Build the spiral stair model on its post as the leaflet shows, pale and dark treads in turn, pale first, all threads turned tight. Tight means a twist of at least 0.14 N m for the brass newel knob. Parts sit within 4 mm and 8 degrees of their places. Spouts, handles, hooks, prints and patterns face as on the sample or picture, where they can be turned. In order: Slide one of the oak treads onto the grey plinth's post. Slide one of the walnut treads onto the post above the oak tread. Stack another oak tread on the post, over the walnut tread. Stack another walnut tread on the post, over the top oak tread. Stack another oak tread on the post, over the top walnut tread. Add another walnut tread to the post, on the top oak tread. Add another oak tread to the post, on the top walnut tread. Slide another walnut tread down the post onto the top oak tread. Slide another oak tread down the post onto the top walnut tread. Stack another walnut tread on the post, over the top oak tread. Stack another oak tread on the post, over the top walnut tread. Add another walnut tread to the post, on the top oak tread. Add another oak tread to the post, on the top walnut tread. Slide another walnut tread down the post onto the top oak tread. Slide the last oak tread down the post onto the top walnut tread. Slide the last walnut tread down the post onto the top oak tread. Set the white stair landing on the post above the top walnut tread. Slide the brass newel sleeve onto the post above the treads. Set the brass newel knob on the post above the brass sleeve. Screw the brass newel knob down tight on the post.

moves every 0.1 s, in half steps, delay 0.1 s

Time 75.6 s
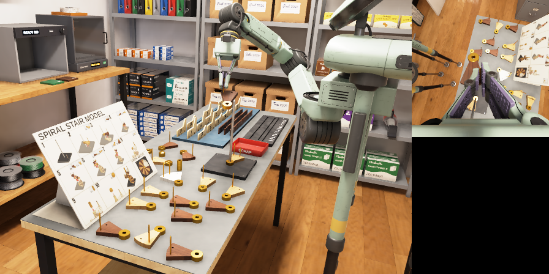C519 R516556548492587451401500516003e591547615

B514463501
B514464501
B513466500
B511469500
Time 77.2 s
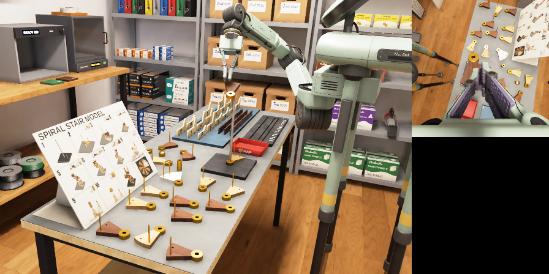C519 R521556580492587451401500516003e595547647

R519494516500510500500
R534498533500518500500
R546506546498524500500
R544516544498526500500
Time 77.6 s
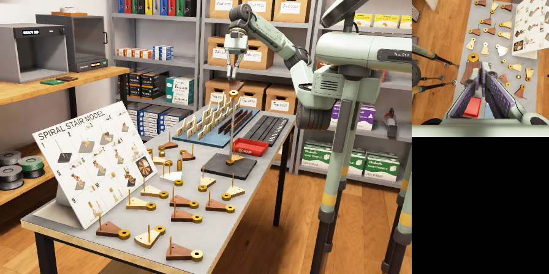C519 R528556586485587452404499528003e607550648

R532522533500522500500
R516516522500516498500
R504506511500508498500
hold
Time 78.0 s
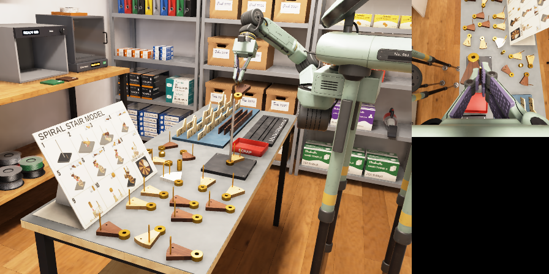C519 R532559591480587454408500540003e616553648

R500500502500502500500
R500500500
hold
hold
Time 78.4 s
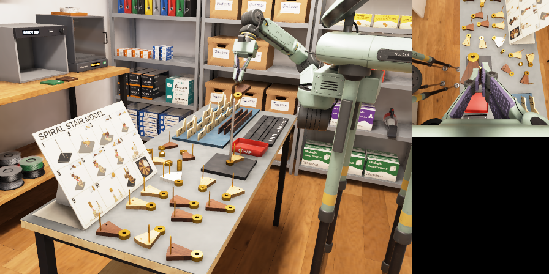C519 R532559592479587454409500541003e617553648

R501500504498496502500e504504501
R502500509493494503500
R505500515485490505500
R508500522478484508500
R509500528474482509500
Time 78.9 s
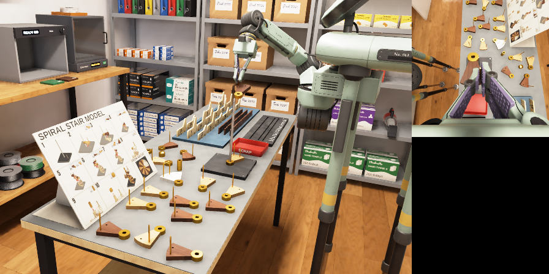C519 R533559594480582447406500535003e617561651

R509500528472482509500
R508500522476484507500
R507500518481486504500
R505500513487490504500
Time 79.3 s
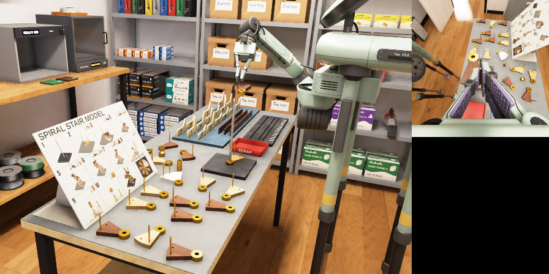C519 R535559599483569430403499523003e615574654

R502500509491494502500
hold
hold
hold
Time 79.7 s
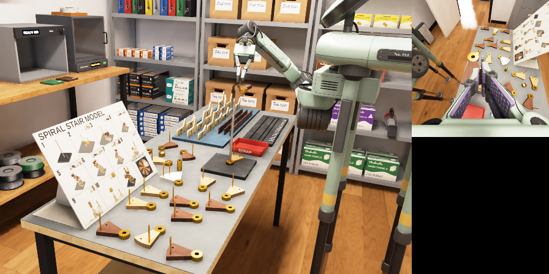C519 R535559601485565426402499519003e614577654

hold
R498498498500496500500
R495494493500490500500
R482486480500480500500
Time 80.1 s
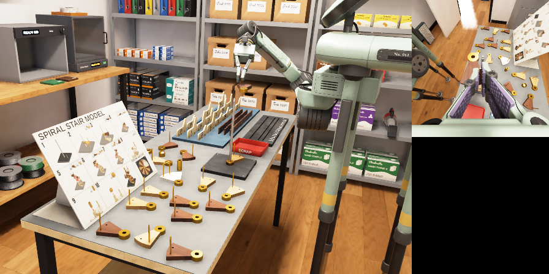C519 R535559601486565426401499517003e612576655

R468478467498474500500e429468500
R462482458498474500500e423470497
R463492458500478500500
R474500468500484500500
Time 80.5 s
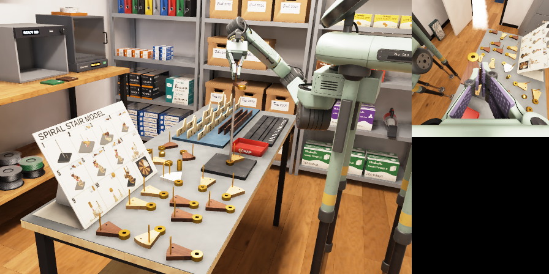C519 R528556593500565424400500499003e596571654

R484502480500490500500
R494502491
hold
R500500500
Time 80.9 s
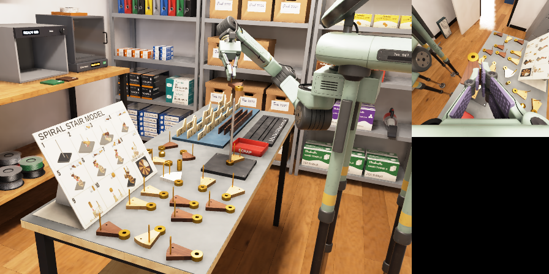C519 R525556589505566425400500493003e592570654

hold
hold
B499502500
B498506500
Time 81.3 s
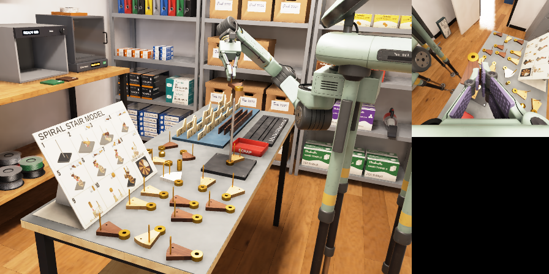C519 R525556589505565425400500493003e592570654

B496510500
B495514500
B493518500
B492522500
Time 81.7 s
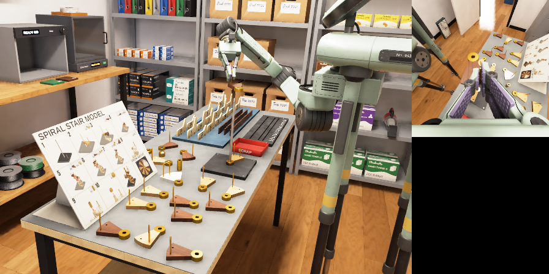C519 R525556585505565425400500493003e591570650

B490525500
B489528501
B488532501
B487534500
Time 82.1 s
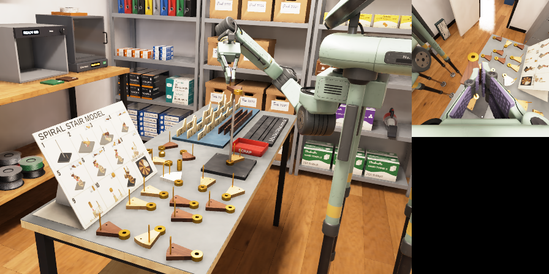C519 R523556570505565425400500493003e589570635

B486537500
B485539500
B485541500
B484542500
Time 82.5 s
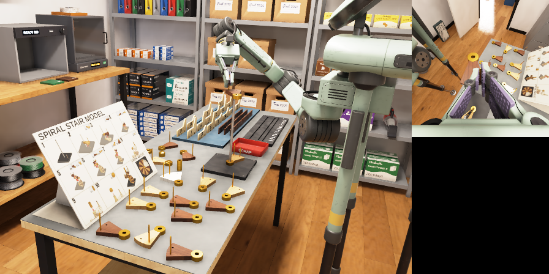C519 R520556555505566425400500493003e587570622

B483543501
B483544501
B484544500
B483545500
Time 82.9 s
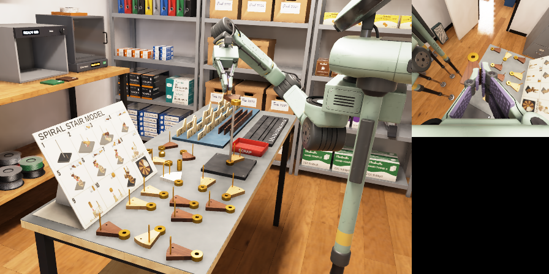C519 R517556532505566425400500493003e584570596

B483543501
B484542501
B485541500
B485541500
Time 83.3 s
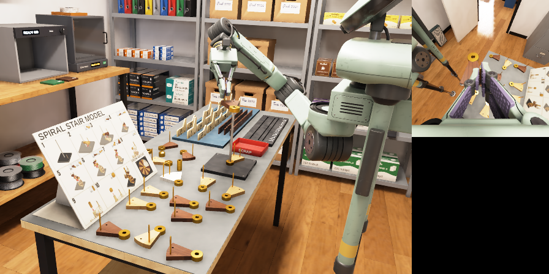C519 R514556512505566425400500492003e581570577

B485539500
B486536500
B487533500
B488531500
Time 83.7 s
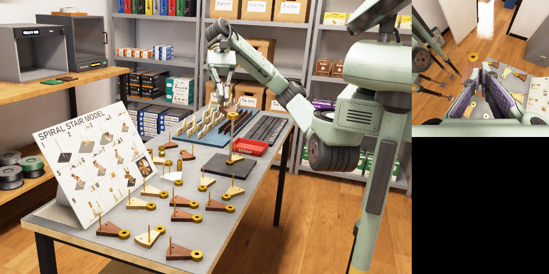C519 R512556495506566425400500492003e578570560

B490528501
B491523501
B492520500
B494517500
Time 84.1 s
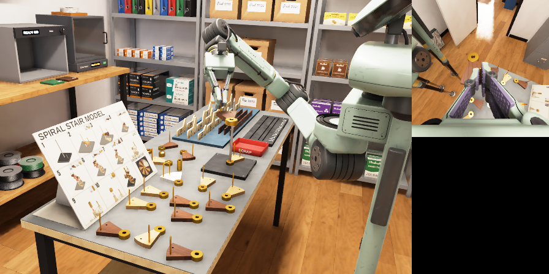C519 R510556484506566425400500492003e577570548

B496513500
B497508500
B498504500
hold
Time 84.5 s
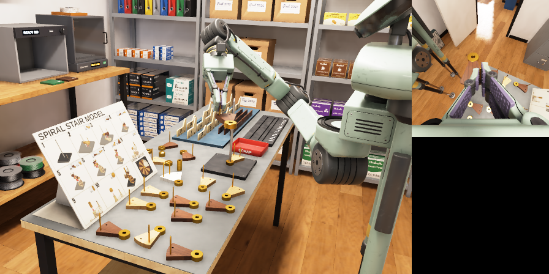C519 R510556479506566425400500492003e576570544

hold
hold
R495504493500496500500
R487512483500490500500
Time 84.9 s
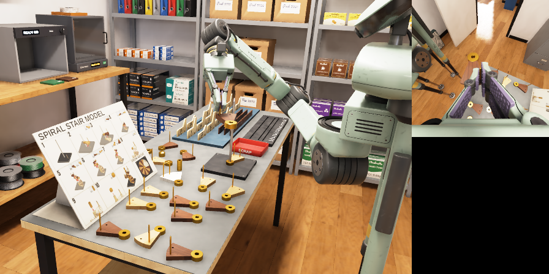C519 R509556479506566425400499491003e575570544

R475530471500482500500
R467548461498474500500
R464566456498468500500
R466580456500466500500e424536483
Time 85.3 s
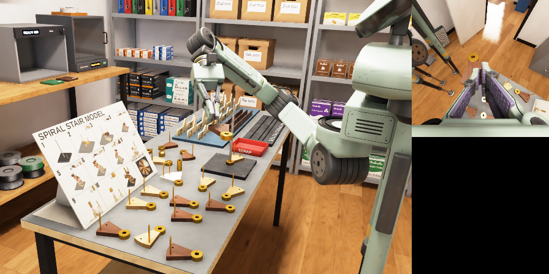C519 R503566471520565427404500473003e562576542

R469588461500466500500e429540480
R472590466500464500500e431544476
R473594470500464500500e442528476
R474594475500466502500e453510478
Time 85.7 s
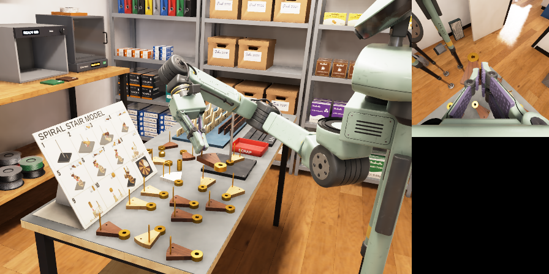C519 R496586463540565435415500448003e547584537

R480592480500466502500e459500480
R481594482502466500500e456492475
R479594484502466500500e453480470
R480592486500466502500e453482468
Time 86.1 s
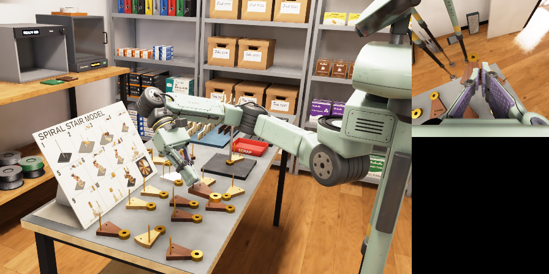C519 R492607459555565448431500427003e537583532

R482588488500466502500e450484464
R484584491500468502500e451488462
R487570493500472502500e458490465
R492554498502478502500e469484471
